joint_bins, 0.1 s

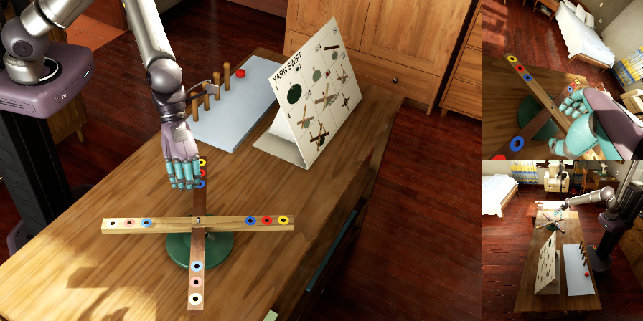R joints -27 53 -60 96 45 26 8, 594 -195 175, -1 -2 -100, 60 -80 1, 53, tips 15 13 124, 21 80 125, 4 81 126, -13 81 121, -27 83 110. Torso joints 697. Camera 929 -912 979, -20 69 -69, 96 29 2

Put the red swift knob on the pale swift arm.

125 116 139 136 126 119 114 141 128 128 128 128 128 128 128 128 128 128 128 128 128 128 128 128
